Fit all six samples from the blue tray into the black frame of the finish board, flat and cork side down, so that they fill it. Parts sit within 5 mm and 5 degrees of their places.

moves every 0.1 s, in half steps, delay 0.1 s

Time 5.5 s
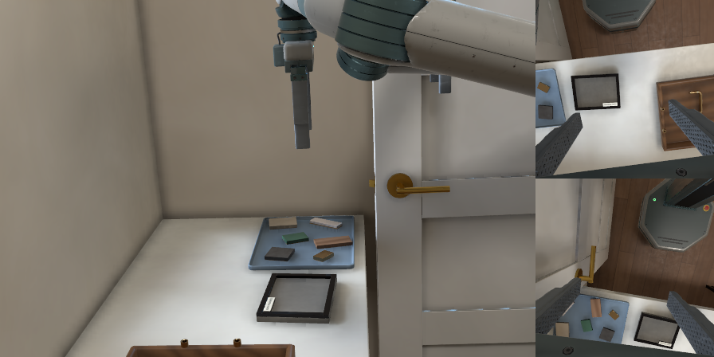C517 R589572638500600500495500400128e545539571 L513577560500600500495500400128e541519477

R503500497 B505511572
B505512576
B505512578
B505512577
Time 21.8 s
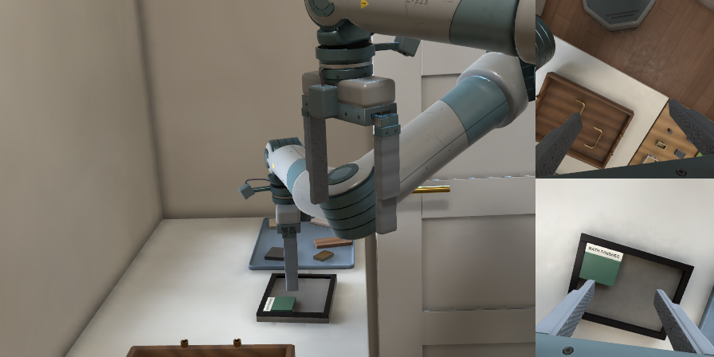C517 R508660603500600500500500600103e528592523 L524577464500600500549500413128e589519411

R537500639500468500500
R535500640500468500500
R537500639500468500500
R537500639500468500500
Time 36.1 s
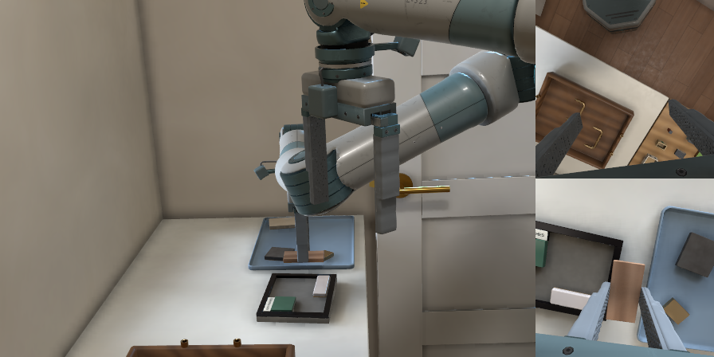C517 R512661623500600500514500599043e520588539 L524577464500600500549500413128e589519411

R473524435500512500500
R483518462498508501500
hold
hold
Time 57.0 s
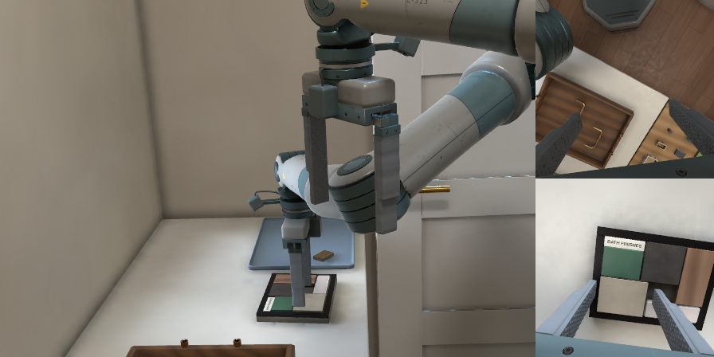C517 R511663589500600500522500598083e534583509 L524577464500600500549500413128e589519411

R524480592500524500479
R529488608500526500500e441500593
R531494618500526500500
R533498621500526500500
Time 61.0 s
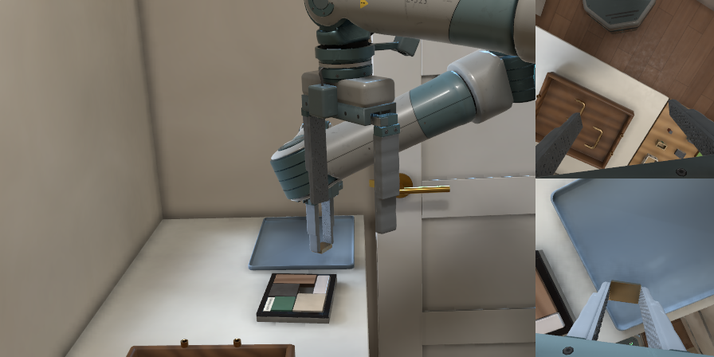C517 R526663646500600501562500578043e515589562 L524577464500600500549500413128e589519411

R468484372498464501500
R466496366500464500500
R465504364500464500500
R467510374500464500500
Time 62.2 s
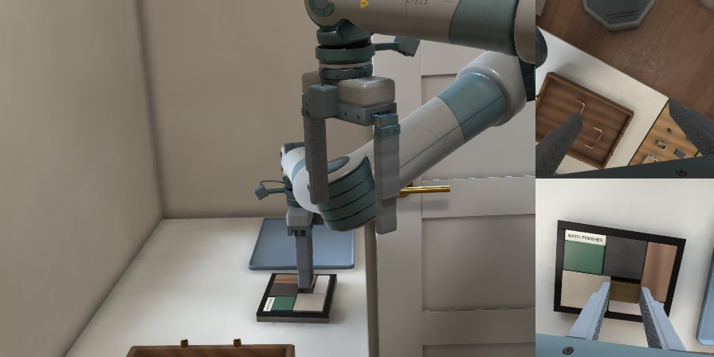C517 R514664602500600500519500598043e529588519 L524577464500600500549500413128e589519411

hold
hold
hold
R501502502
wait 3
R503506501
R503510501
R503516501
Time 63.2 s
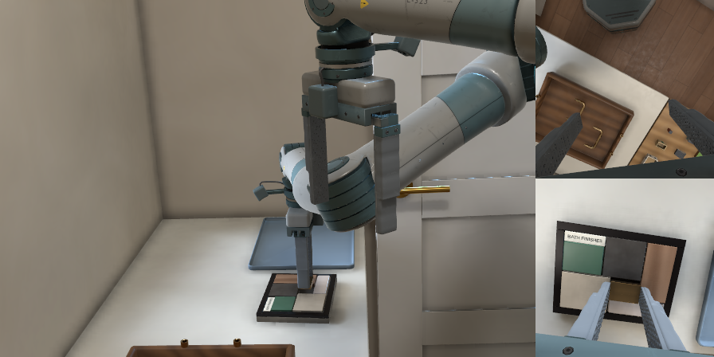C517 R514664602500600500519500598043e529588519 L524577464500600500549500413128e589519411

R503516501
R503516501
R502514499
hold
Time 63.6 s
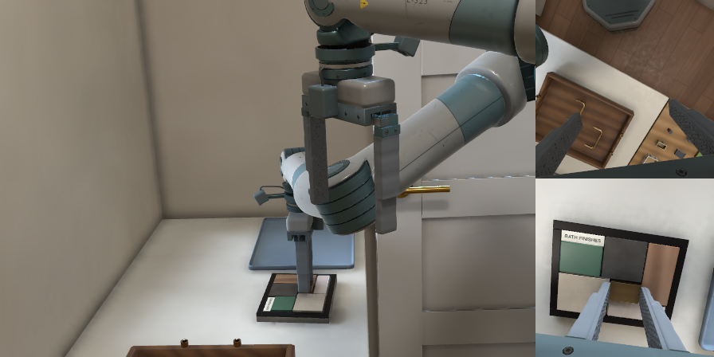C517 R514667602500600500519500598043e529589520 L524577464500600500549500413128e589519411

hold
hold
hold
R503502501500500500510
R503500501500500500509
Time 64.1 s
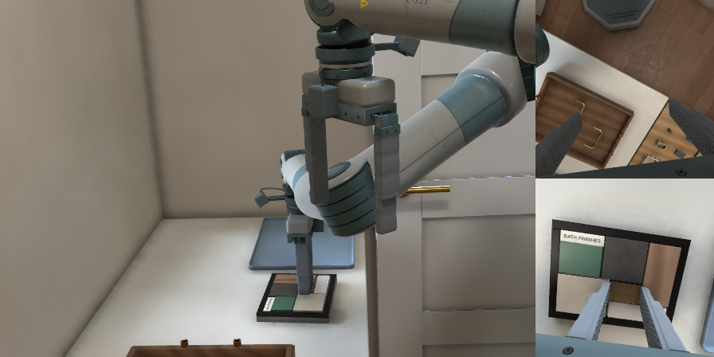C517 R514668602500600500519500598043e530590520 L524577464500600500549500413128e589519411

hold
hold
R501492502
R501478502
R504456498
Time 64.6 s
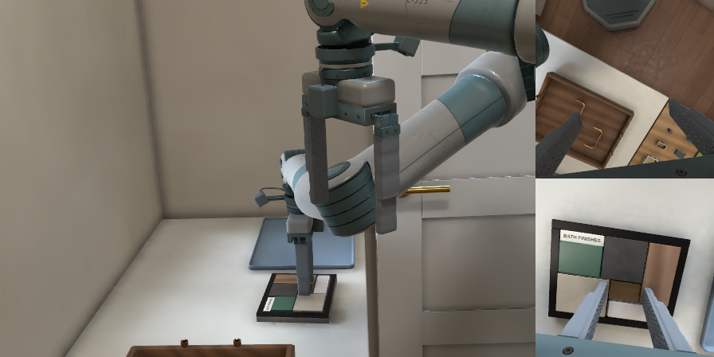C517 R514667602500600500519500598052e529589520 L524577464500600500549500413128e589519411

R509432496e486452493
R515418493500500500540
R516414493500500500540
R518426492500500500540
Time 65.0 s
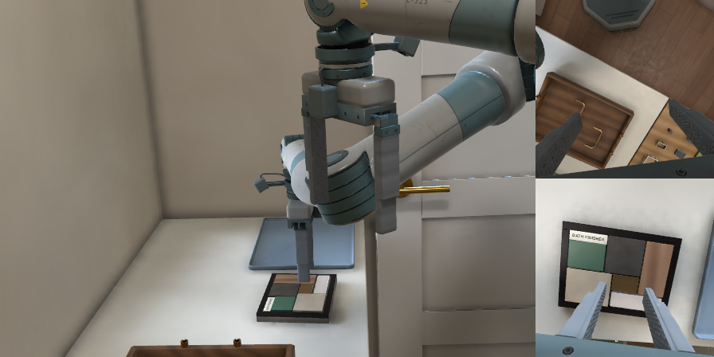C517 R514658602500600500519500598070e528584518 L524577464500600500549500413128e589519411

R516444493499500498536
R513466494
R508482499
R504494498
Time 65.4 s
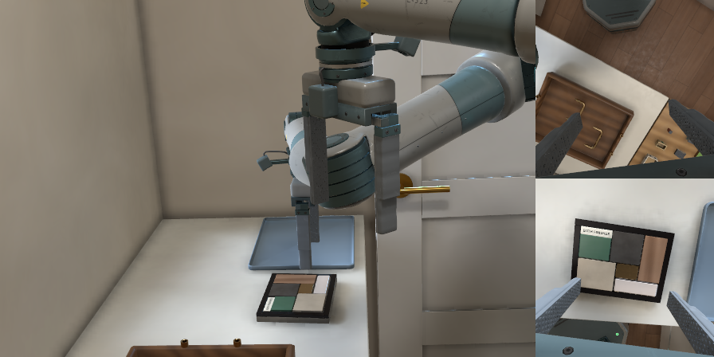C517 R517647601500600500519500598128e527577517 L524577464500600500549500413128e589519411

hold
hold
hold
hold
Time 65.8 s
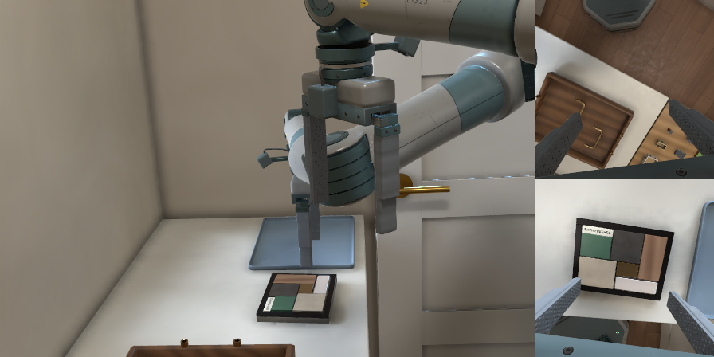C517 R517646601500600500519500598128e527577517 L524577464500600500549500413128e589519411

hold
hold
hold
hold
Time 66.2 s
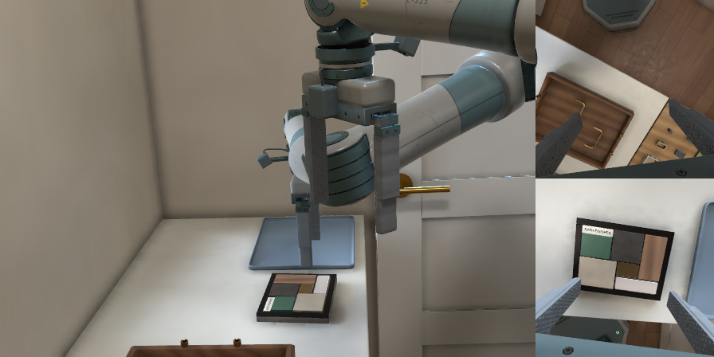C517 R517646601500600500519500598128e527577517 L524577464500600500549500413128e589519411

hold
hold
hold
hold
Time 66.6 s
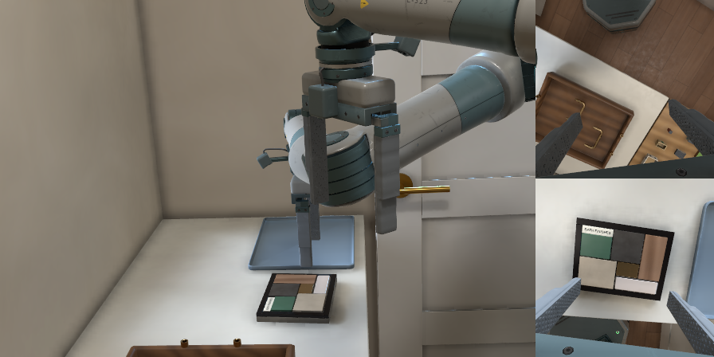C517 R517646601500600500519500598128e527577517 L524577464500600500549500413128e589519411

done
